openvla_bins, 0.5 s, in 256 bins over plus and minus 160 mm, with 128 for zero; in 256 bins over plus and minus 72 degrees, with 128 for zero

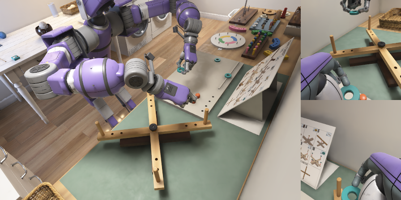R 114 -1 685, 30 34 89, 89 23 -38, 19, tips 17 23 107, 17 69 108, 6 45 64, -10 42 57. L 148 -143 933, -34 74 58, -25 -67 70, 18, tips 16 -23 106, 17 -69 108, 6 -44 65, -10 -42 58. Base. Camera 736, -10 -71 -70

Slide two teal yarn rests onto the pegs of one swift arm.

84 185 64 130 138 138 8 128 128 128 128 128 128 128 128 128 128 128 128 45 141 87 132 150 149 9 128 128 128 128 128 128 128 128 128 128 128 128 128 128 128
